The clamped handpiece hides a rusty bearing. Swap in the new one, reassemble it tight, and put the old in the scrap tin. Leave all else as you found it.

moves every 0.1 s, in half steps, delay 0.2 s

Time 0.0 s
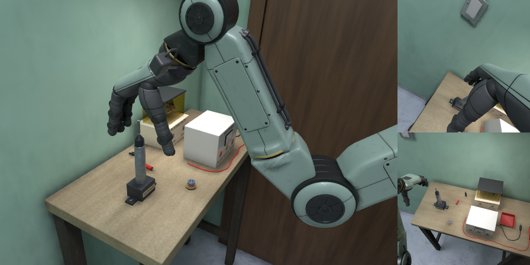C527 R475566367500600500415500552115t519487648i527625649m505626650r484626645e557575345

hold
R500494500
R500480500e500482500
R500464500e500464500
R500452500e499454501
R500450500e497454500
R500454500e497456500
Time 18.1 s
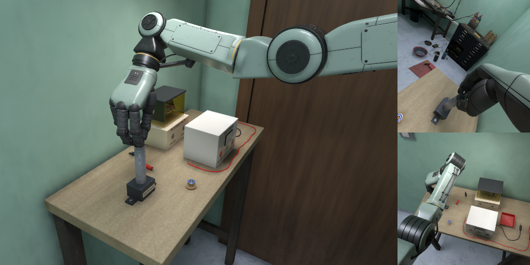C527 R469581395500600500464500407013t519539648i531571649m508570650r486551567e548524381

R500500500500532500500t500499500i500501500m500501500
R501500499500538500500t500496500i500504500m500504500
R501500501500540500500i500504500
R501500501500542500500
R500502500500550500500t501500500i500501500m500503500r500498504
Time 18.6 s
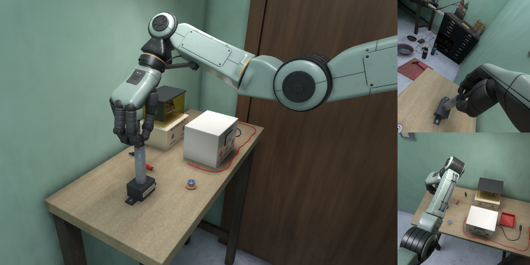C527 R469581395500600500443500418018t519536649i531574650m509573650r486551567e554538378

R501502499500560500500t500501500i499500500r500497507
R501500499500566500500r500497508
R500500497500572500500r500499507
R500500497500576500500r500500505
R500502500500578500500i500501500r500500504
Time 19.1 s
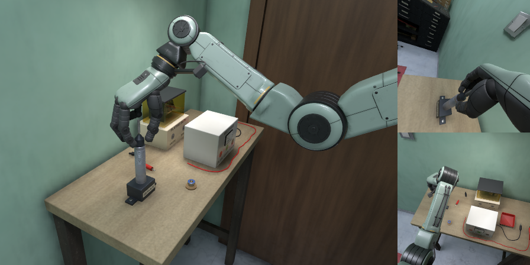C527 R469581395500600500409500458024t519534649i531577650m509578650r487548574e563555371

R500502500500578500500
R499500499501578499500m499500499
R500500497501578499500
R500500497501578499500
R499500499501578499500
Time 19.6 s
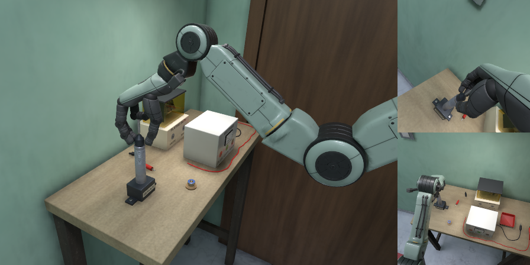C527 R469581395500600499403500523024t519535649i531578650m509578650r487548579e568565359

R499500499501580499500
R499502499501582499500
R499502499501582496500
R499500499501582496500
R499500499501578499500
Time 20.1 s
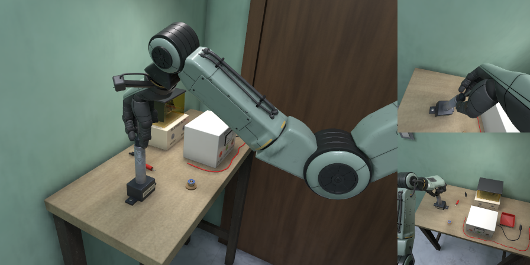C527 R469581395499600499453500588024t519535649i531578650m508578649r487548579e562563350

R499500499500570497500
R500498500500564497500
R500498500500558497500
R500500500501544499500
R499498499500534500500
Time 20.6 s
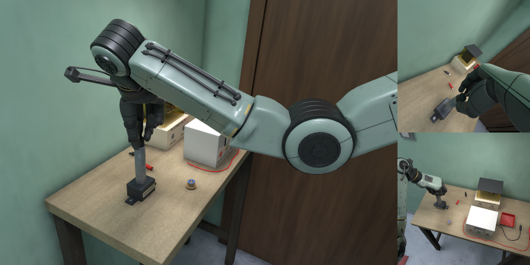C527 R469581395499600500522500598024t519535649i531578650m508578649r487548579e548548347

R500500500500532500500
R500498500500532500500
R500500500499532499500
R500498500499526499500
R500498500500512500500
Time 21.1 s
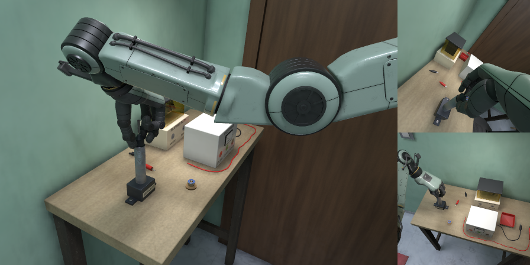C527 R469581395500600501556500583024t519535649i531578650m508578649r487548579e539532349

hold
hold
Rt500501500m500499500
R500500500500496500500t500505500i500496500m500496500
R501500501500494500500
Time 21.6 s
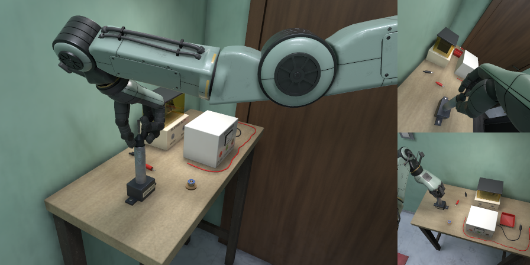C527 R469581395500600500565500576024t519535649i531578650m508578649r487548579e536524350

R501500501500492500500t500505500i500496500m500496500
R500500500500488500500t500499500i500496500m500496500
R500500500500482500500i500496500m500496500
R503502500500472500500i500501500m500496500
R501502499500462500500t500506498i500499499m500500499
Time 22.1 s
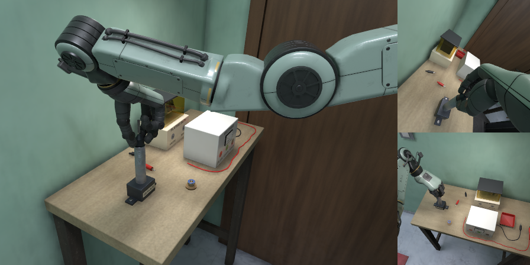C527 R469581395500600500561500579017t519537649i531574650m508574650r487548579e538529350

R501500499500456500500t501514496i499496498m500498498r500501497
R500500500500456500500t502519495i499492498m500495497r500500496
R501500501500448500500t501518495m500493497
R500498503500436500500t501516495r500500497
R500500503499430501500i498492497r500500497
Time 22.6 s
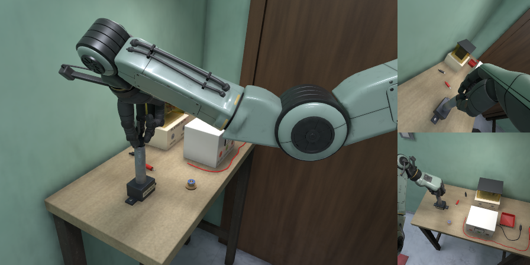C527 R469581394500600500528500596013t520540648i531573649m508571649r487549577e546545347

R500500503499426501500r500500497
R500500503501420501500r500501497
R500500503501418501500r500501497
R500500503499420501500
R500500503497420500500r500501497
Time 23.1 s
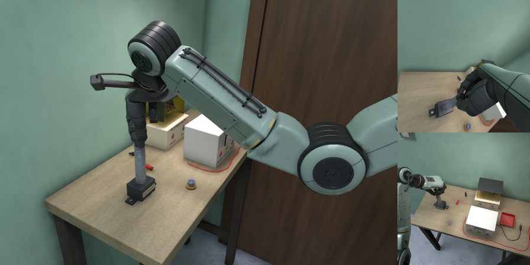C527 R469581395501600500461500592012t520540648i530572649m508570649r487548572e560562349

R500500503499420501500
R500500503499422501500
R499500501497422500500t500516495r500501498
R499500501497422500500
R499500501497422500500
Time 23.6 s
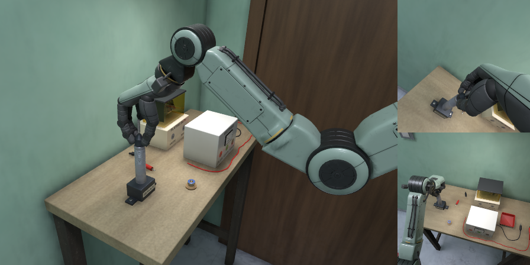C527 R469581395500600501408500539012t520540648i530572649m508570649r487550569e568566357

R499500501497420500500
R499500501497420500500
R499500501497424500500
R499498501497432500500
R500498500499436499500
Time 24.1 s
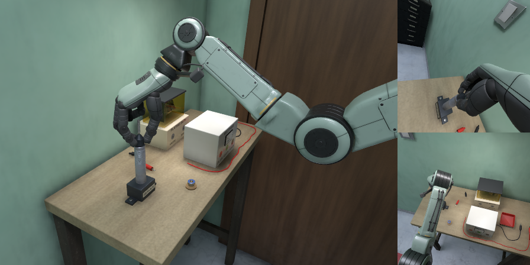C527 R469581395500600501404500472012t520540648i530572649m508570649r486551567e564557370

R499498499499446499500
R500498500499458499500
R500498500500466500500
R500498500500468500500
R500500500500470500500
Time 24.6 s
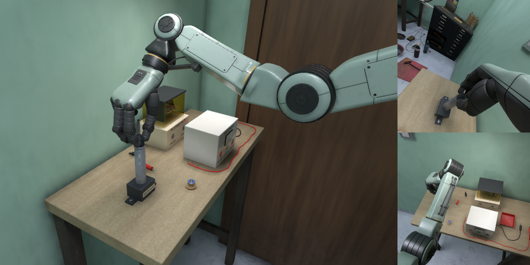C527 R469581395500600500439500421012t520540648i530572649m508570649r486551567e555540378

R499500499500470500500t499515495m500494498r500501500
R500498500500474500500
hold
hold
hold
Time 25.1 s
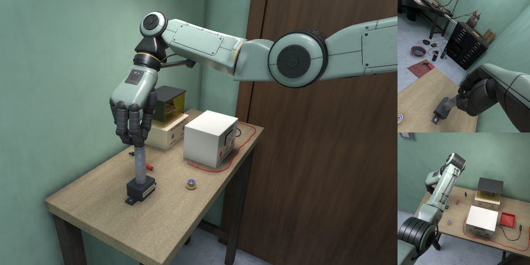C527 R469581395500600500462500408012t520540648i530572649m508570649r486551567e548524381

R500500500500502500500t500508498i499496499m500497499
R500500500500504500500t500501500i500499500m500499500
R500500500500510500500t500499500i500501500m500501500
R500500500499518499500
R500500500499528499500t500499500i500501500m500501500
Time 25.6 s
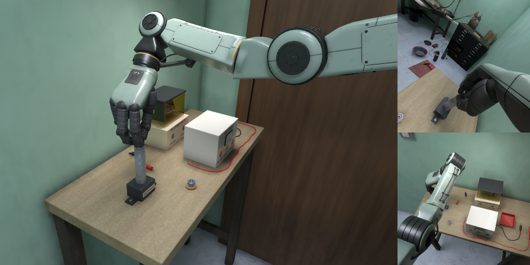C527 R469581395500600500464500407013t520540648i530573649m508571649r486552567e549525381

R501500501500536500500i500501500m500501500
R503500500500540500500t500498500i500503500m500503500
R501500499500542500500
R500502500500544500500m500502499
R500502500500554500500m500502500r500499503
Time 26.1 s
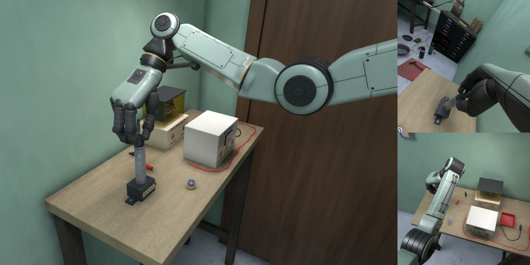C527 R469581395500600500439500421018t519538649i531575650m508574650r486552567e555540378

R500500500500566500500t500499500m500502500r500499506
R501500499500572500500m500502501r500499506
R501500499500574500500r500499506
R500502497501576499500t500499500r500499506
R500502497501578499500r500498505
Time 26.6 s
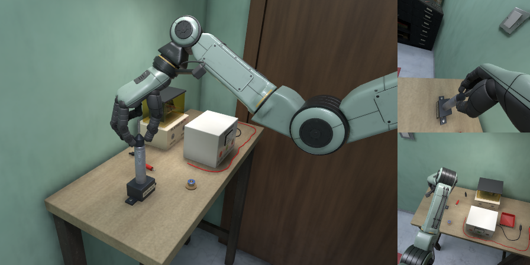C527 R469581395500600499406500466022t519536648i531577650m508577649r487551572e564557370

R500500497503578500500r500498504
R499500499503578500500r500499502
R499502499501578499500
R499500499501578499500
R499500499501580499500
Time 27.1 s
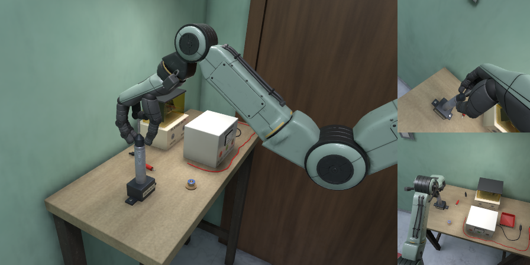C527 R469581395500600500408500539023t519535648i531577650m508577650r487548579e568566358

R499500499501582499500
R499500499501582499500
R499502499500582497500
R499502499500580497500
R499500499500572497500
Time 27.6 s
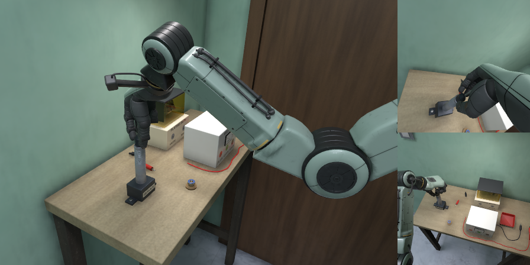C527 R469581395499600500461500592023t519535648i531577650m508577650r487548579e560562349

R500498497500566497500
R500498500500562497500
R500498500500550497500
R499500499501538499500
R499500499500532500500
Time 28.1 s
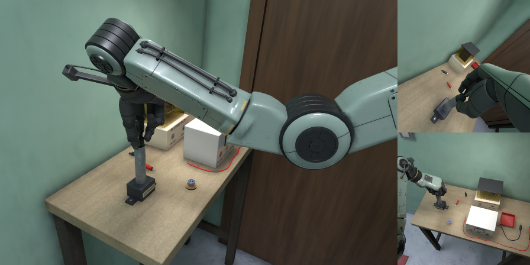C527 R469581395499600500528500596023t519535648i531577650m508577650r487548579e546545348

R500498500500532500500
R501498501500532500500
R500500500499530499500
R500498500499518499500
hold
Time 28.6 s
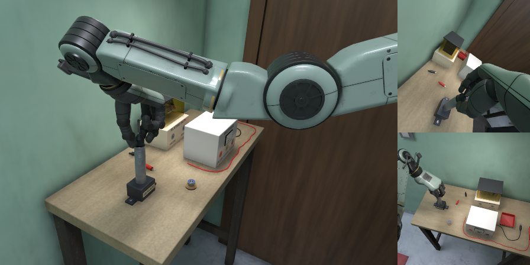C527 R469581395500600501556500583023t519535648i531577650m508577650r487548579e538530349

hold
R500500500
Rt501501500i500499500m500498500
R500500500500498500500t501504500i500496500m500495500
R500500500500496500500
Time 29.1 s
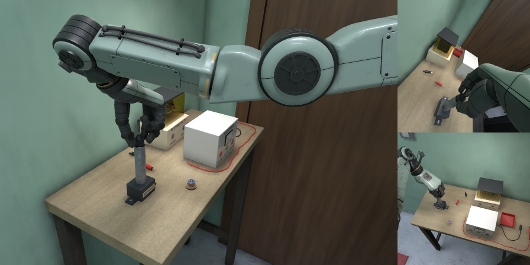C527 R469581395500600500565500576023t519535648i531577650m508577650r487548579e536523350

R500500500500494500500t500504500i500496500m500495500
R501500501500492500500t500498500i500496500m500495500
R500500500500490500500t500498500i500501500m500495500
R500500500500484500500t500505499i500499500m500499499
R500502500500470500500t501513497i499496498m500496497r500500497
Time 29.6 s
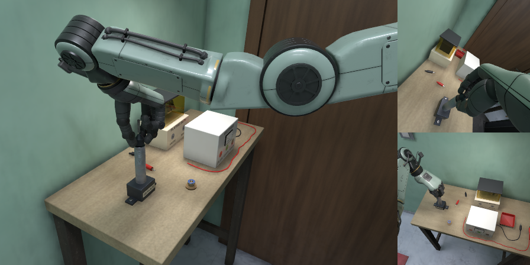C527 R469581395500600500561500579017t520536649i531573650m508571650r487548579e537527350

R499500499500460500500t502519495i499492498m500494496r500500496
R501500499501456501500m500493497
R501500501501456501500t500516495i498492497m499492496r500500497
R501500501500450500500i498492497r500500497
R501500501500438500500r500500497
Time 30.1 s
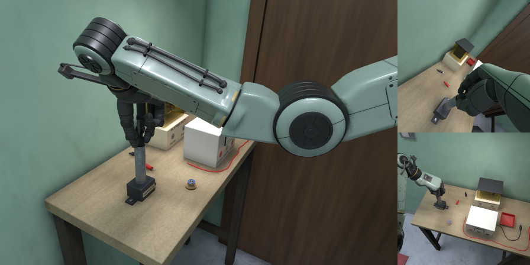C527 R469581394500600500536500593012t521540648i531572650m508570649r487548576e544542348

R501500501500430500500m500493497r500501497
R501500501500424500500r500501497
R501500501499420501500
R501500501499420501500t499515495r500501497
R500500503500420500500
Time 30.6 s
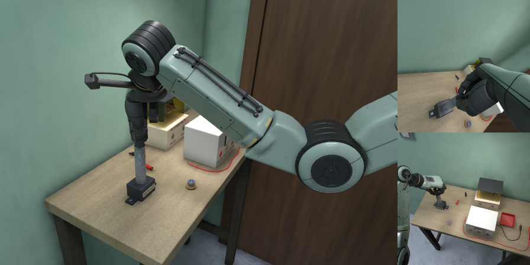C527 R469581395501600500468500595012t521540648i530572649m507570649r487549571e557559348

R500500503500418500500
R501500501499420501500t498516495r500501498
R501500501499422501500
R500500503497422500500
R500500503497422500500
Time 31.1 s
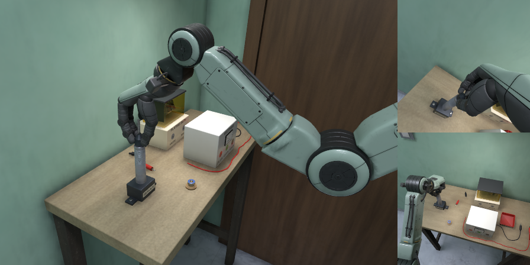C527 R469581395500600501415500552012t521540648i531572649m508570649r487550568e567566355

R500500503497422500500
R500500503497420500500
R499500501499420499500
R499500501499424499500
R500500503497432500500t497515495m500494498r500501500
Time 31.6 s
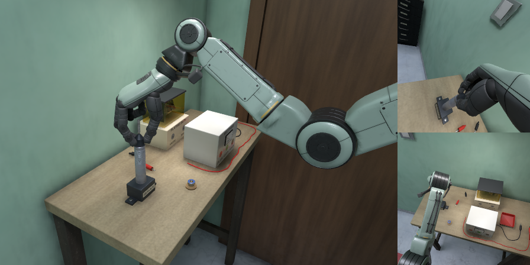C527 R469581395500600501404500472012t521540648i531572649m508570649r487551567e566560367

R499498501497436500500
R500498500499446499500
R500500500499458499500
R500500500499466499500
R500498500499468499500
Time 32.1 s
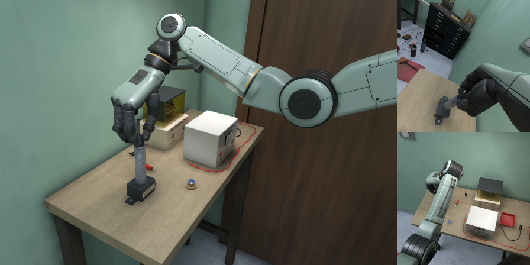C527 R469581395499600501436500423012t520540648i531572649m508570650r487552567e557544377

R499500501500470497500
R499500501500470497500
R500498500500474500500
hold
hold
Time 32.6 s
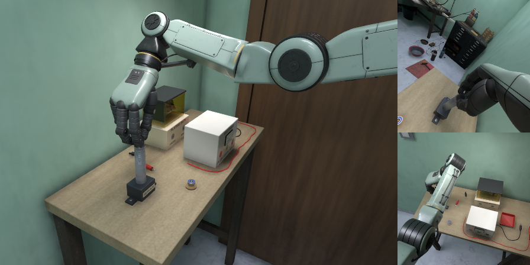C527 R469581395500600500462500408012t520540648i531572649m508570650r487552567e550527380

hold
R500500500500502497500t498508498i499495499m500496499
R500500500500504497500t500501500i500499500m500499500
R500500500500510500500t500499500i500501500m500501500
R500500500500518500500
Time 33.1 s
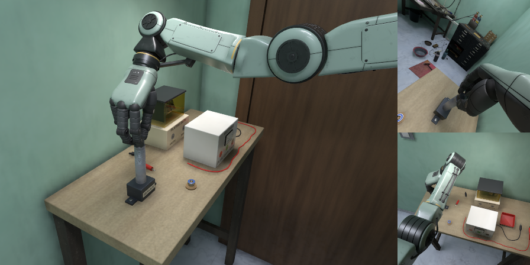C527 R469581395500600500464500407013t520540648i531572650m508571650r487552567e548524381

R501500501500528500500t500500499i500501500m500501500
R501502501500538500500t500499500i500501500m500501500
R501502499500542500500t500497500i500503500m500503500
R501500499500542500500t500497500i499503499m500503499
R501500501500546500500
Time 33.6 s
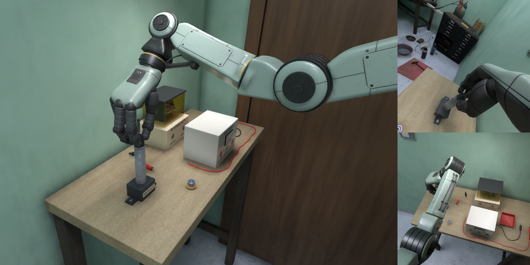C527 R469581395500600500445500416017t520538648i531575650m508573650r487552567e553537379

R501502501500556500500i500501500m500503500r500498504
R500502500500566500500r500498506
R500500497500572500500r500499506
R500500497500576500500r500499507
R500500497500578500500r500499506
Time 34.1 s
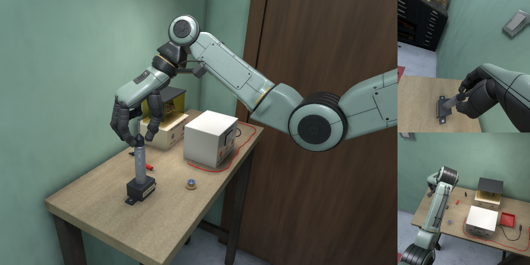C527 R469581396500600500408500460023t519535648i531577650m508577650r487550572e562554372

R500500497501578501500r500498505
R500500500501578499500r500499503
R500502500501578499500
R500502497501578499500
R500502497501578499500
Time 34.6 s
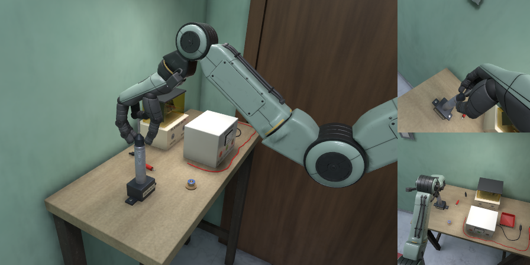C527 R469581395500600499406500534023t519535648i531577650m508577650r487548579e568565360

R499500499501580499500
R497500497501580499500
R497500497501580499500
R499500499501582496500
R499500499501580496500
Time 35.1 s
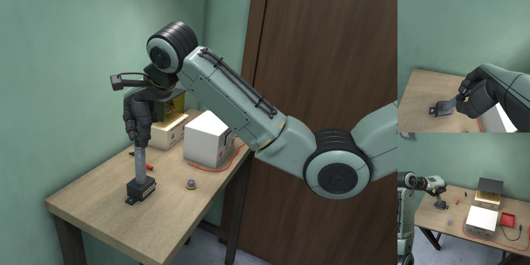C527 R469581395499600499455500589023t519535648i531577650m508577650r487548579e562564350

R499500499500572497500
R499500499500566497500
R500498500500560497500
R500498500501548499500
R500500500500538500500
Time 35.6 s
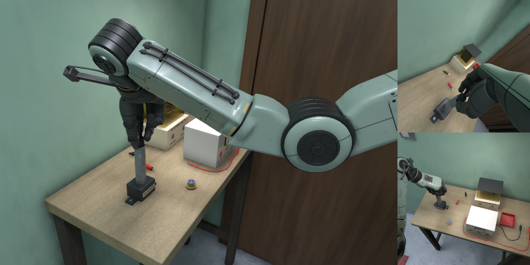C527 R469581395500600500524500597023t519535648i531577650m508578650r487548579e548549347

R499500499499532499500
R500498500500532500500
R500498500500532500500
R500500500500528500500
R500498500500516500500
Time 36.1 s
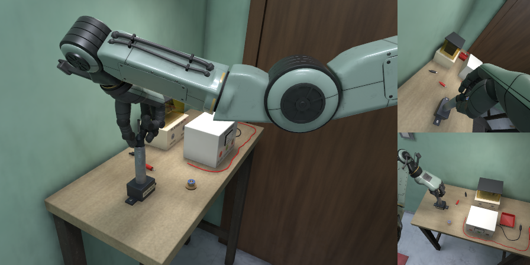C527 R469581395500600500554500584023t519535648i531577650m508578650r487548579e540533349

hold
hold
Rt500499501
Rt500502501i500497501m500496500
R500500500500496500500t500504500i500496500m500495500
R500500500500494500500t500506500i500495500m500495500
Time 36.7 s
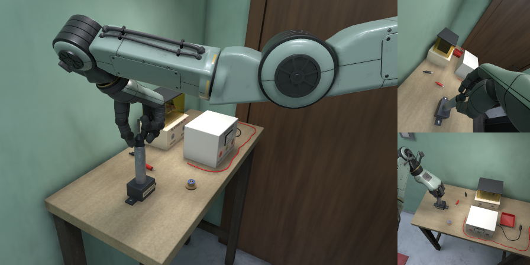C527 R469581395500600500565500576024t519534649i531577650m508577650r487548579e536524350

R500500500500492500500t500503500i500494500m501495500
R501500501500488500500t500500499i500495500m501495500
R501500501500482500500t500504499i500499499m500498499
R500500500500472500500t501512497i499497498m499497498r500500498
R499500499500462500500t501519495i498494498m499495497r500500496
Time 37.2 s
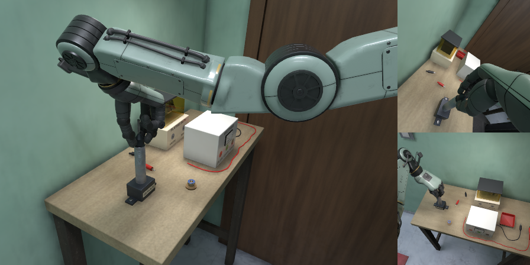C527 R469581395500600500558500581016t520536649i531571651m509571651r487548579e538529350

R501500499500456500500t501520494i498492498m500493497
R503500500500456500500i498491497r500500496
R503500503500448500500i499490497m500492497r500500497
R501500501500436500500t499517495r500500497
R501500501500430500500i499491497r500501497
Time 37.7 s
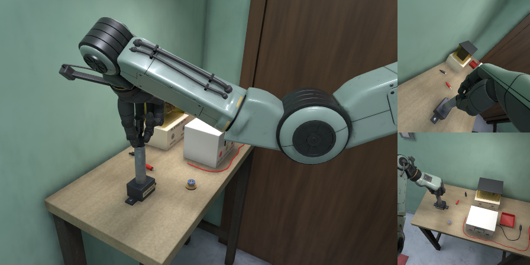C527 R469581394500600500523500597012t521540648i530572650m508571650r487548575e546545347

R501500501499426501500
R501500501499422501500r500501497
R501500501500420500500
R500500503500418500500t498517494r500501497
R500500503499418501500
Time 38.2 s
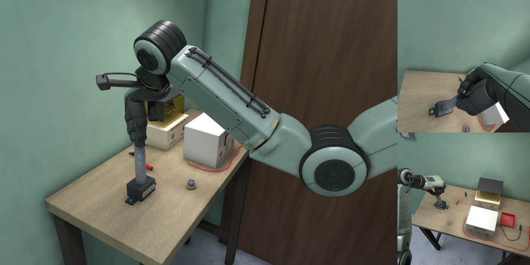C527 R469581395501600500454500589012t521540649i531571650m508570650r487550570e559561349

R500500503499420501500
R500500503499422501500r500502499
R500500503497422500500
R500500503497422500500
R500500503497422500500
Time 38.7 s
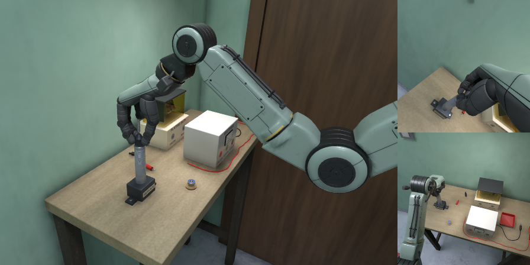C527 R469581395500600501408500539012t521540649i531571650m508570650r487551568e567566357

R500500503497420500500
R500500503497420500500
R499500501497424500500
R499500501499432499500
R499500501499436499500
